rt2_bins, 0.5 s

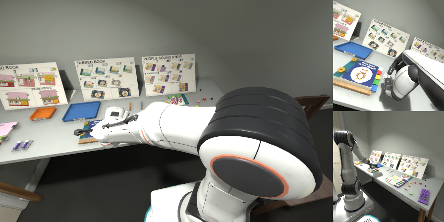R 516 352 88, 31 24 -92, 95 -13 28, 4, tips 24 48 155, 25 83 157, 9 64 89, -14 61 79, -31 60 72. Base. Camera 21 142 639, 70 -13 -70, -19 -98 0

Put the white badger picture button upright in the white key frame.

0 127 74 128 150 148 37 254 128 128 128 128 128 128 128 128 128 128 128 128 128 128 128 128 128 128
